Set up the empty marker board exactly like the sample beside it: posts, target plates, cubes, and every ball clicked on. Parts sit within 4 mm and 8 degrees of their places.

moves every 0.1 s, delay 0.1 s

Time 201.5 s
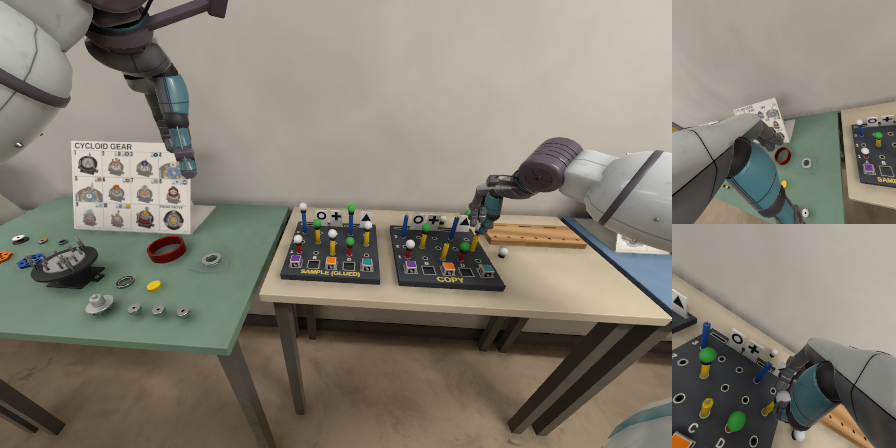C534 R605605403499600500507500600015t522540653i534575654m508577654e668554280 L440535354501600500550499413119t522514652i530370654m506370654e379543269

R500503500
hold
hold
R500505500t501514496i498493498m500493498
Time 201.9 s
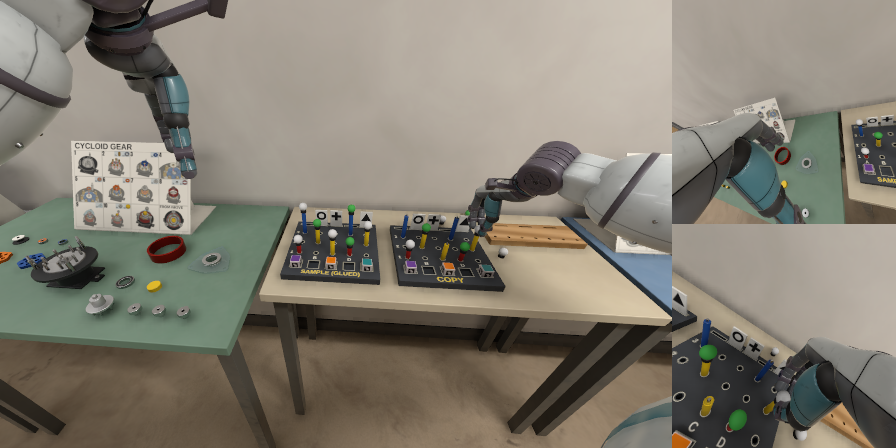C534 R605606403499600500507500600015t522540653i534575654m508577654e668553280 L440535354501600500550499413119t522514652i530370654m506370654e379543269

R500509500t502525491i497487496m500488495
R500511499t504534486i497483494m499484493
R501514500t504534485i497483493
Rt504534486i497483493m499484493
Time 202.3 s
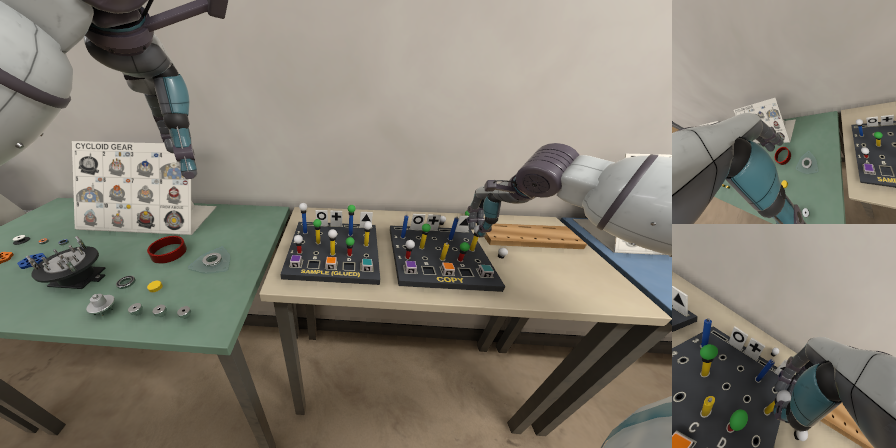C534 R605607403499600501507499600013t521542652i534574654m508576654e668553281 L440535354501600500550500413119t522514652i530370654m506370654e379543269

Rt503526490i497487495m500488495
R502507500t501509498i499496499m500496499
R502502500t500499500i500501500m500500501
R501501500m500501500
